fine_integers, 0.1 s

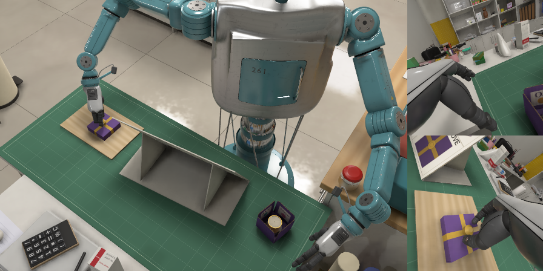R 138 -602 814, 0 0 -100, 99 17 0, 18, tips 15 24 125, 15 71 125, 6 44 75. L 625 100 861, -1 -49 -87, -83 49 -27, 96, tips 15 12 123, 21 -106 124, 4 -106 125. Base. Camera 1065 -150 1916, -62 -5 -78, -7 100 -1
13822,-60192,81428,-20222,-24023,2,1784,1536,2426,12452,1543,7052,12517,624,4367,7456,62514,10004,86054,13252,-24935,6473,9600,1471,1198,12266,2119,-10566,12424,418,-10611,12523,0,0,0

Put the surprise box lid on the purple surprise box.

13822,-60194,80528,-20218,-24027,17,1185,1536,2926,12452,1543,6652,12517,636,4377,7429,62518,10016,86054,13252,-24934,6477,9600,1469,1221,12258,2121,-10565,12424,419,-10594,12520,3,-1,0
